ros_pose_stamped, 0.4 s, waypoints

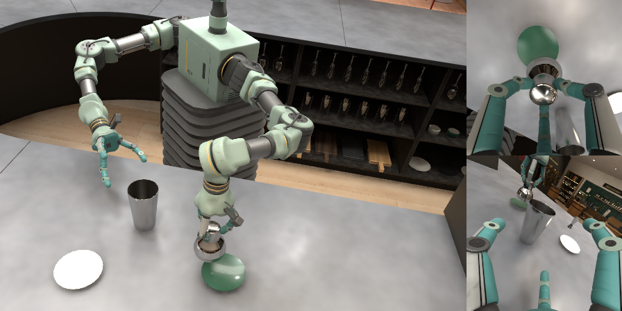R 524 248 128, 9 98 -18, 99 -10 -5, 135, tips 0 -76 147, 65 38 147, -65 38 147. L 434 606 145, 0 0 -100, 86 51 0, 38, tips 0 26 145, 23 -15 146, -24 -14 145. Camera 864 1155 942, -51 -60 -62, -80 59 10
right_pose: {position: {x: 0.5239, y: 0.2478, z: 0.1275}, orientation: {x: -0.579, y: -0.503, z: -0.461, w: 0.446}}
right_gripper: {position: 0.1348}
right_thumb: {thumb_x: 0.0000, thumb_y: -0.0757, thumb_z: 0.1469}
right_index: {index_x: 0.0650, index_y: 0.0380, index_z: 0.1468}
right_middle: {middle_x: -0.0649, middle_y: 0.0383, middle_z: 0.1467}
left_pose: {position: {x: 0.4340, y: 0.6064, z: 0.1449}, orientation: {x: 0.497, y: 0.867, z: 0.001, w: 0.000}}
left_gripper: {position: 0.0379}
left_thumb: {thumb_x: 0.0000, thumb_y: 0.0260, thumb_z: 0.1453}
left_index: {index_x: 0.0232, index_y: -0.0146, index_z: 0.1456}
left_middle: {middle_x: -0.0238, middle_y: -0.0136, middle_z: 0.1453}

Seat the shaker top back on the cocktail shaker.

right_pose: {position: {x: 0.5241, y: 0.2478, z: 0.1274}, orientation: {x: -0.579, y: -0.503, z: -0.461, w: 0.446}}
right_gripper: {position: 0.1351}
right_thumb: {thumb_x: 0.0000, thumb_y: -0.0759, thumb_z: 0.1466}
right_index: {index_x: 0.0650, index_y: 0.0379, index_z: 0.1469}
right_middle: {middle_x: -0.0639, middle_y: 0.0380, middle_z: 0.1464}
left_pose: {position: {x: 0.4642, y: 0.5227, z: 0.2154}, orientation: {x: 0.497, y: 0.867, z: -0.005, w: 0.001}}
left_gripper: {position: 0.0231}
left_thumb: {thumb_x: 0.0000, thumb_y: -0.0062, thumb_z: 0.1274}
left_index: {index_x: -0.0159, index_y: 0.0094, index_z: 0.1156}
left_middle: {middle_x: 0.0144, middle_y: 0.0082, middle_z: 0.1173}
